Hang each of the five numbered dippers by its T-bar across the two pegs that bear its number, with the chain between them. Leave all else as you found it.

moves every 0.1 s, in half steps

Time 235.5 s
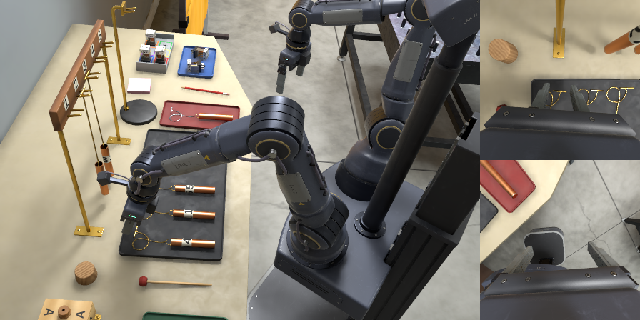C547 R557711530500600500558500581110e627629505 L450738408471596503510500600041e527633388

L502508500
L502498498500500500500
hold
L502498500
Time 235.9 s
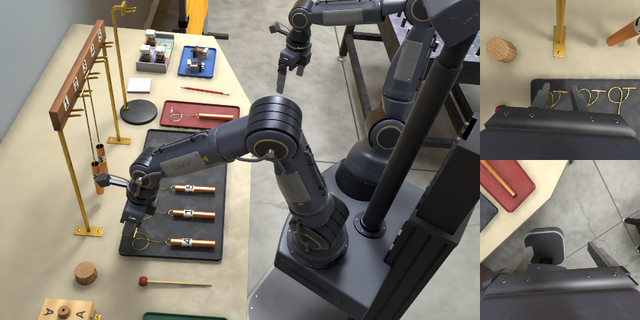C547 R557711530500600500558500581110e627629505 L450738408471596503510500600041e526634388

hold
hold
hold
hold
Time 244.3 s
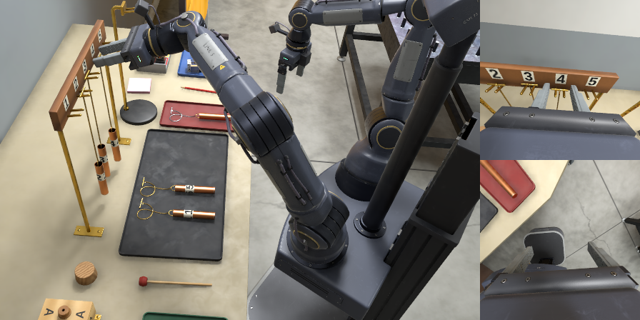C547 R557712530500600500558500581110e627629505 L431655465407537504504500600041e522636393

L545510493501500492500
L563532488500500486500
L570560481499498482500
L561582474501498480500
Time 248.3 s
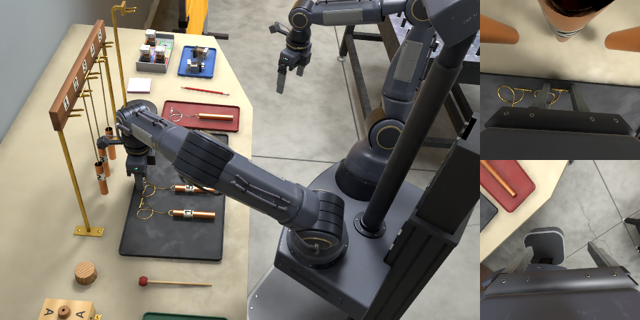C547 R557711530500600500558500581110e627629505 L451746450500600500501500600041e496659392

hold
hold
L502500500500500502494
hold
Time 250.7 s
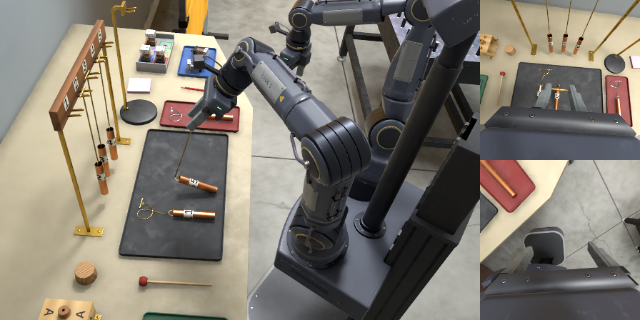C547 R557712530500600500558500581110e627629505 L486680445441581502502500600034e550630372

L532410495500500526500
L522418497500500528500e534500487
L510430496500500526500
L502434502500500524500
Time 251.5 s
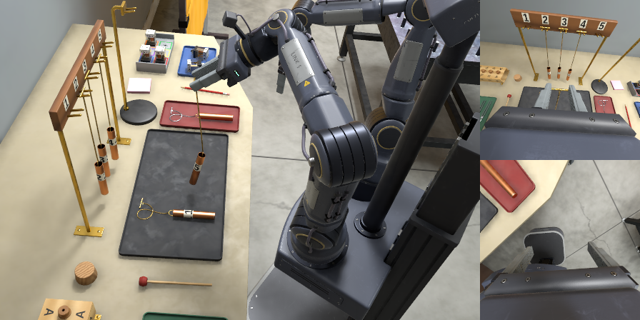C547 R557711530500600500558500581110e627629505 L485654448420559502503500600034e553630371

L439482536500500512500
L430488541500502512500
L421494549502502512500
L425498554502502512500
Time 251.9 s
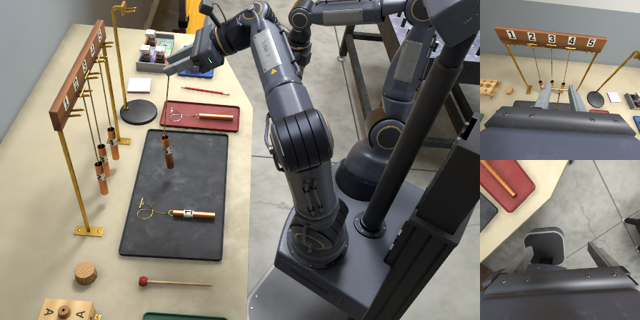C547 R557712530500600500558500581110e627629505 L469652458415553503503500600034e537631379

L434498557500500512500
L442498558500500514500
L450498556502502514500
L453498552502502514500
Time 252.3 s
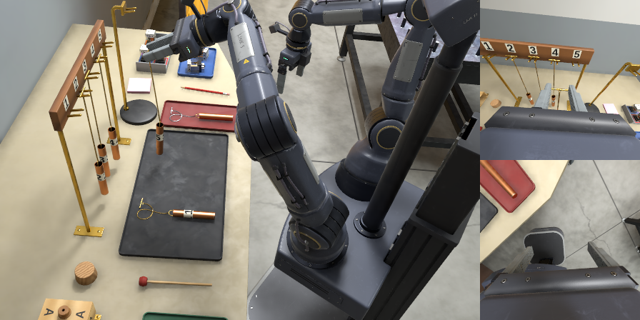C547 R557712530500600500558500581110e627629505 L458652469411546503504500600034e524635391

L452496544500502512500e458522543
L447498539500502512500
L440498532500500512500
L437496524502500510500
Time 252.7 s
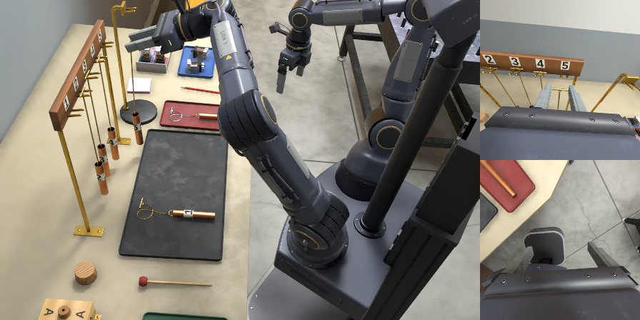C547 R557712530500600500558500581110e627629505 L445652479408538503504501600034e516640400

L434498518
L441500513
L457502507
L472504500500500502500
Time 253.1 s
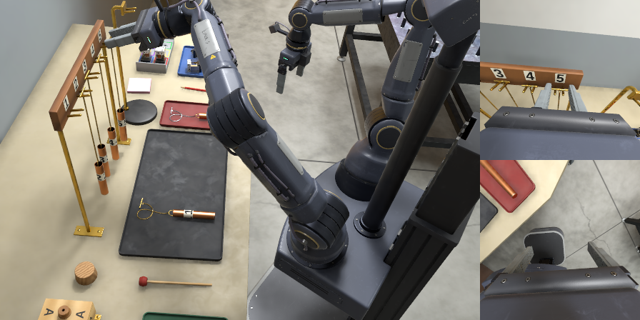C547 R557712530500600500558500581110e627629505 L433653481407537504504500600034e511643405

L484508499
L493508497
hold
hold
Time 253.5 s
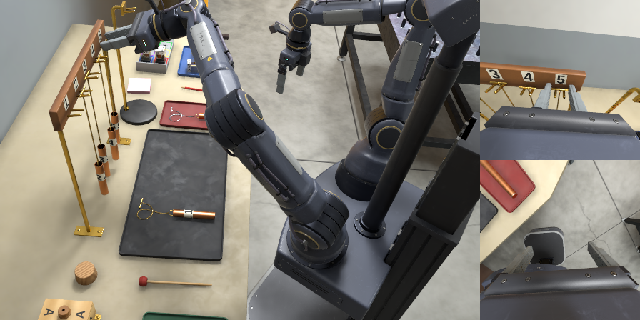C547 R557711530500600500558500581110e627629505 L431654481407536504504500600034e510644405

L502498500
hold
hold
L502498498500500500510
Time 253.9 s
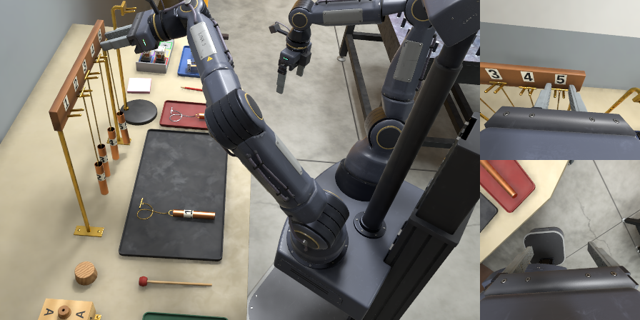C547 R557712530500600500558500581110e627629505 L431654481407536504504500600034e510644405

L502498498500500500507
hold
hold
hold
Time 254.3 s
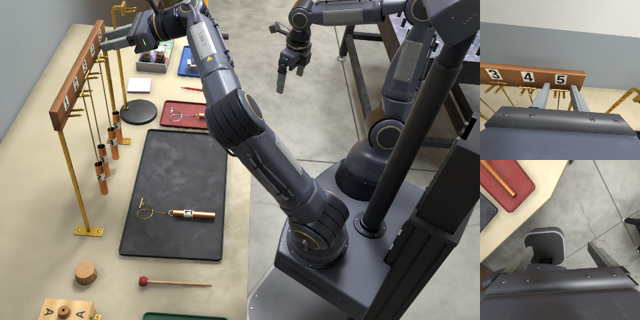C547 R557712530500600500558500581110e627629505 L431654481407536504504500600041e510644405

hold
hold
hold
L525502494499500496500
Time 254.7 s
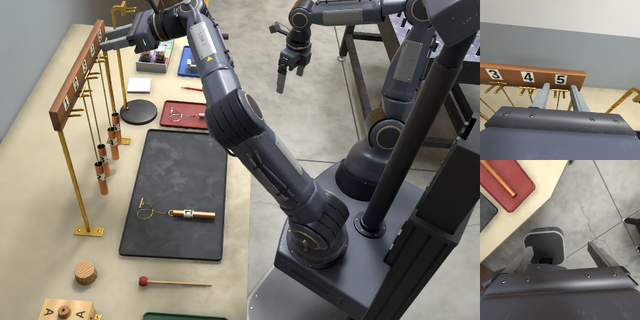C547 R557712530500600500558500581110e627629505 L432655481407537504504500600041e510644405

L548510486501502492500e509490478
L562528468500502486500
L565550447499500480500
L557566434499500478500
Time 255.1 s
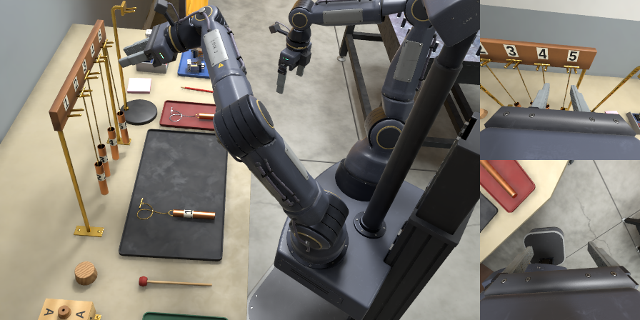C547 R557712530500600500558500581110e627629505 L445662473412547504505500600041e514641397

L541576429499500478500
L529582429498500476500
L521586430498502476500
L515586431498502476500
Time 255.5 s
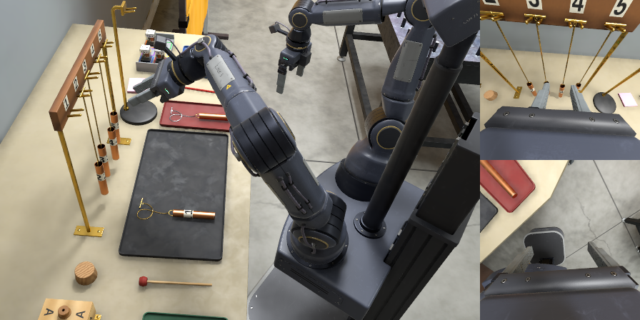C547 R557712530500600500558500581110e627629505 L450680458421561505506501600041e522637384

L512586431499500478500e526494461
L508588436499500478500
L507592438498500476500
L503592443499500478500
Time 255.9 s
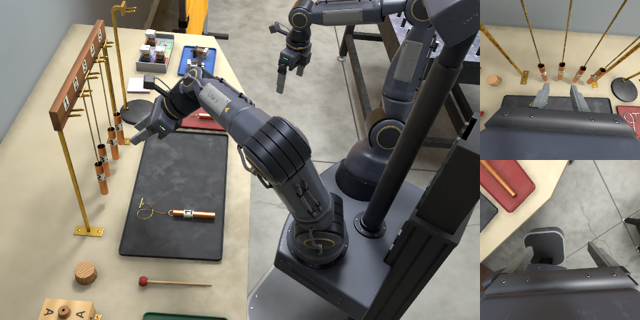C547 R557711530500600500558500581110e627629505 L451697447430571504507501600041e527636377

L501594443499502478500
L500598447499502478500
L499598456499500478500
L498604462499500478500e451530487
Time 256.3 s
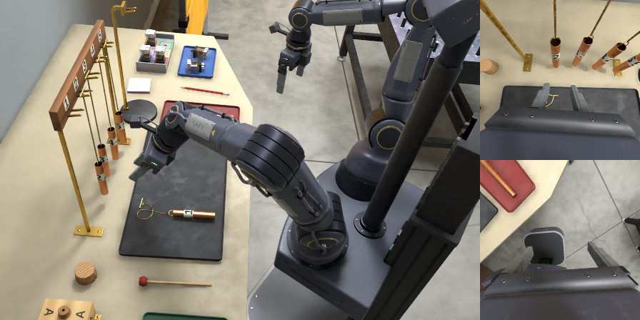C547 R557711530500600500558500581110e627629505 L451718436443582504507501600041e525638375

L497600470499502480500
L497580482500502484500
L501558492500500488500
L502532498
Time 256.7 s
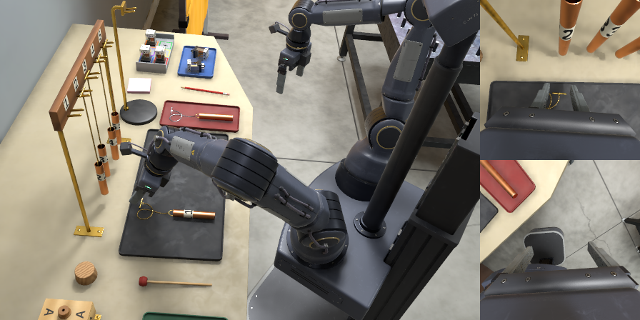C547 R557711530500600500558500581110e627629505 L450737431453588504508500600041e515644373

L502508498500500498500
hold
hold
hold
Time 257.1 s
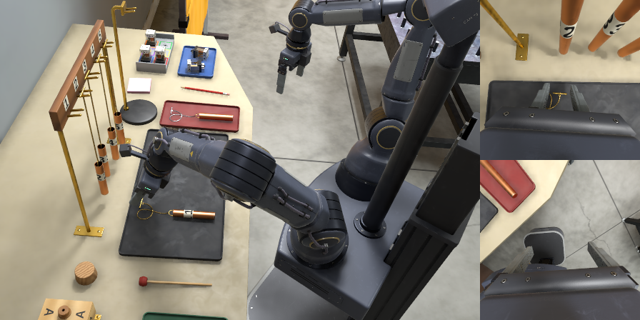C547 R557711530500600500558500581110e627629505 L450738431454589504508500600041e514645373

hold
L500518502499500496500
L500536502499500494500
L502534502499500494500
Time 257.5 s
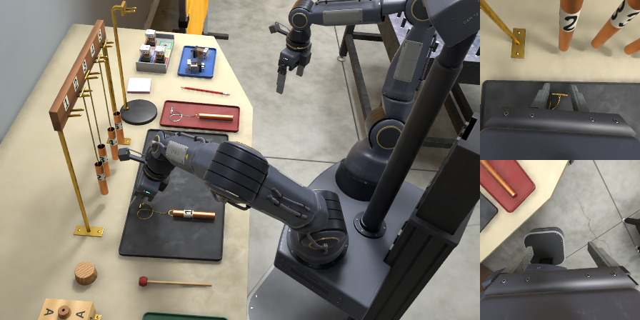C547 R557712530500600500558500581110e627629505 L450743431457590503508500600041e511647374

L504520501499500496500
L510508498500500484500
L514504498497500470500e478526489
L512502498496500462500
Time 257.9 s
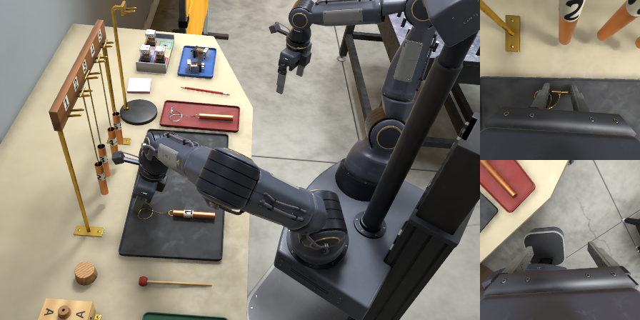C547 R557712530500600500558500581110e627629505 L452745431471596502508501600041e508651373

L510502500498500460500
L508502501498500460500
L504502499498500464500
L502502500499500478500
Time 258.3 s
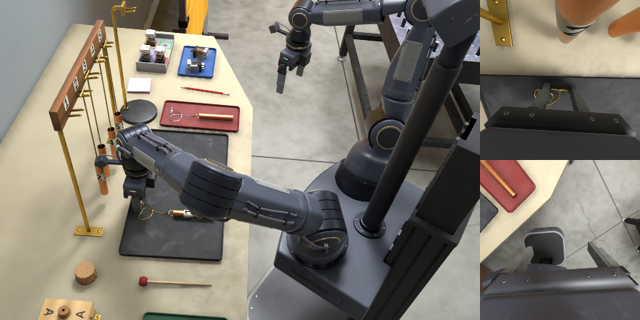C547 R557711530500600500558500581110e627629505 L452746431499600501508500600041e500659374

L502500500499500492500
hold
L502498500500500500494
hold
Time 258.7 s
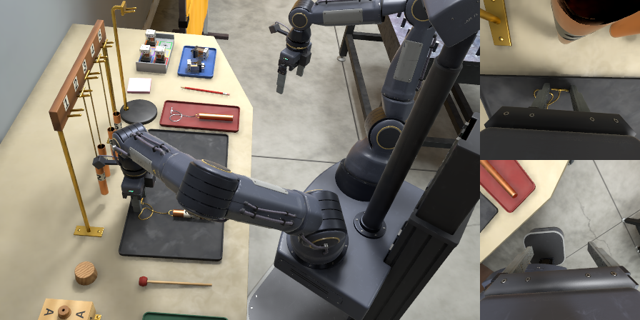C547 R557711530500600500558500581110e627629505 L453746431500600500508500600041e499660374

hold
L502498500500500500494
hold
L502498500500500500494
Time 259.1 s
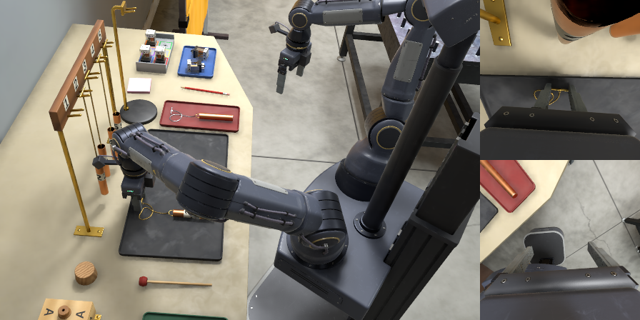C547 R557711530500600500558500581110e627629505 L453746431500600500508500600034e499660374

hold
hold
hold
hold
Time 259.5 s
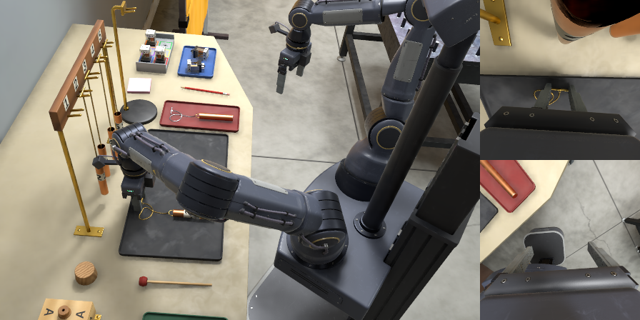C547 R557711530500600500558500581110e627629505 L453746431500600500508500600034e499660374

L508476497501500506500
L517448495500500512500
L535422492501500518500
L549412490501500522500e586428480
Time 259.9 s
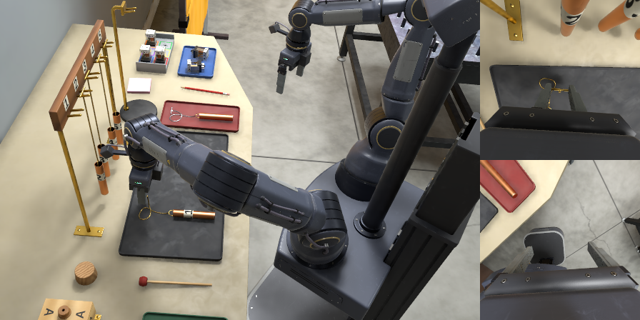C547 R557712530500600500558500581110e627629505 L458734430490600501509500600034e507652373

L557404487502498526500e611420483
L558404485502498526500e625422495
L556406485502500526500
L559406487502500526500
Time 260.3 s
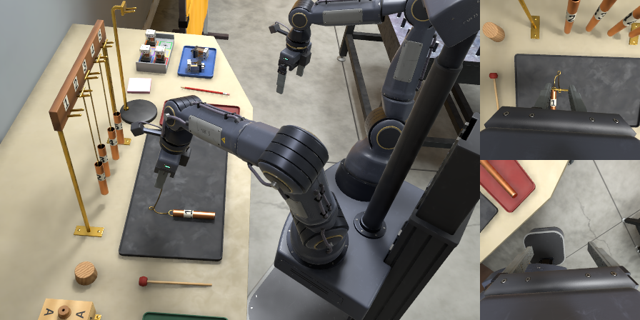C547 R557711530500600500558500581110e627629505 L469714427470595502508500600034e534635371

L559406487502500528500
L559404487502500528500
L557402487502498526500
L553400488502498526500
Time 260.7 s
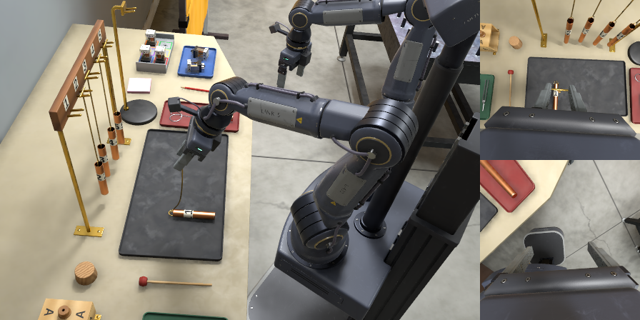C547 R557712530500600500558500581110e627629505 L481694425452587504507500600034e571627381

L546398487500500526500
L543396487500500528500
L535402490502498528500
L527412492502498528500
